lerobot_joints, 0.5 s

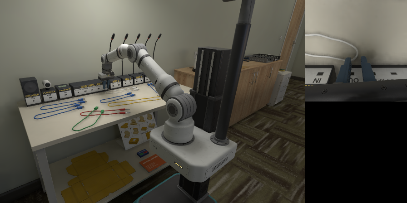R joints 89 54 56 1 60 -5, 79 -747 851, 2 -18 -98, 100 10 0, 20. Torso joints 385. Base. Camera 662 507 1301, -60 -70 -38, -77 63 3
{"j1.pos": 88.7, "j2.pos": 54.1, "j3.pos": 55.5, "j4.pos": 0.8, "j5.pos": 60.0, "j6.pos": -4.6, "grip.pos": 18, "t1.pos": 385.4, "forward.pos": 0.0, "left.pos": 0.0, "turn_left.pos": 0.0}

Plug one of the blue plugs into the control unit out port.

{"j1.pos": 89.0, "j2.pos": 55.9, "j3.pos": 57.1, "j4.pos": 2.3, "j5.pos": 56.8, "j6.pos": -12.1, "grip.pos": 18, "t1.pos": 385.4, "forward.pos": 0.1, "left.pos": 0.0, "turn_left.pos": 0.0}
